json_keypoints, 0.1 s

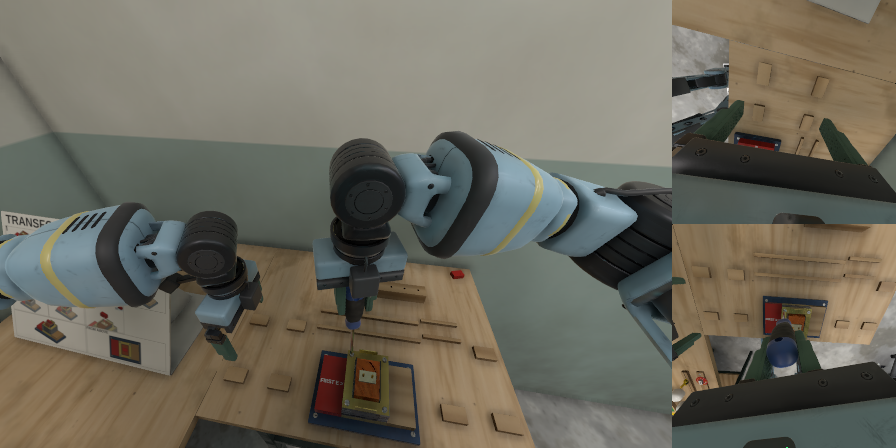R 396 -29 241, 0 0 -100, 15 -99 0, 31. L 426 175 131, 0 1 -100, 99 -15 0, 106. Head 0 38. Camera 181 0 565, 79 0 -62, 0 -100 0
{"right": {"points": [396.3, -28.2, 361.2, 392.6, -3.3, 241.1, 400.0, -53.8, 241.3]}, "left": {"points": [425.3, 174.0, 251.2, 488.1, 164.9, 131.4, 363.4, 184.3, 131.1]}, "head": [0.000, 0.665]}

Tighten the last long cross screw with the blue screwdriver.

{"right": {"points": [395.1, -27.2, 362.2, 389.2, -19.6, 242.1, 401.3, -35.6, 242.2]}, "left": {"points": [425.0, 173.9, 251.5, 487.9, 164.9, 131.7, 363.1, 184.3, 131.3]}}
